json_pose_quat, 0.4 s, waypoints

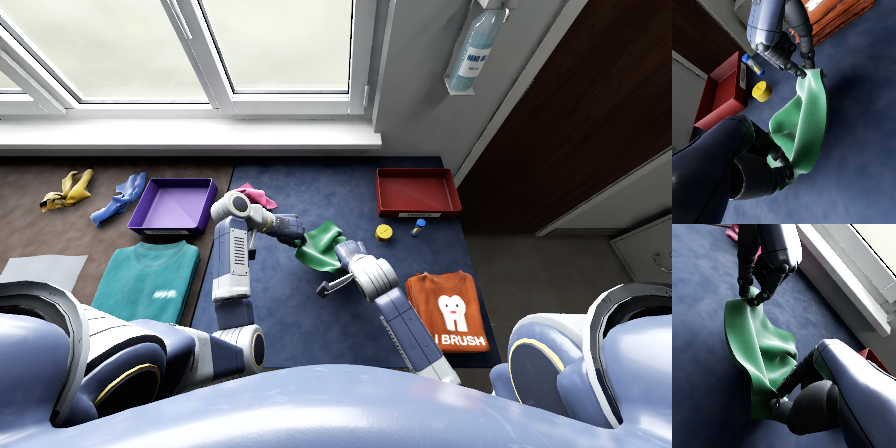R 339 -24 108, 1 0 -100, 94 35 1, 0, tips 17 38 124, 16 55 126, 6 45 62, -10 43 56, -22 42 51. L 407 128 104, 0 0 -100, -17 98 0, 0, tips 15 -50 123, 15 -64 125, 7 -45 63, -10 -43 56, -22 -42 51. Base. Head 0 60. Camera 99 0 777, 50 0 -87, 0 -100 0
{"right": {"position": [0.339, -0.024, 0.108], "rotation": [0.003, 0.569, 0.822, 0.003], "gripper": 0.000, "thumb": [0.017, 0.038, 0.124], "index": [0.016, 0.055, 0.126], "middle": [0.006, 0.045, 0.062], "ring": [-0.010, 0.043, 0.056], "little": [-0.022, 0.042, 0.051]}, "left": {"position": [0.407, 0.128, 0.104], "rotation": [0.001, 0.088, -0.996, 0.001], "gripper": 0.000, "thumb": [0.015, -0.050, 0.123], "index": [0.015, -0.064, 0.125], "middle": [0.007, -0.045, 0.063], "ring": [-0.010, -0.043, 0.056], "little": [-0.022, -0.042, 0.051]}, "base": [0.000, 0.000, 0.000], "head": [0.001, 1.051]}

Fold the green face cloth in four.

{"right": {"position": [0.351, -0.029, 0.160], "rotation": [0.002, 0.496, 0.868, -0.003], "thumb": [0.021, 0.079, 0.100], "index": [0.027, 0.009, 0.095], "middle": [0.006, 0.045, 0.063], "little": [-0.021, 0.041, 0.052]}, "left": {"position": [0.394, 0.134, 0.154], "rotation": [-0.003, 0.184, -0.983, -0.003], "thumb": [0.021, -0.087, 0.099], "index": [0.024, -0.022, 0.101], "ring": [-0.011, -0.043, 0.056], "little": [-0.021, -0.041, 0.051]}, "head": [0.005, 1.049]}
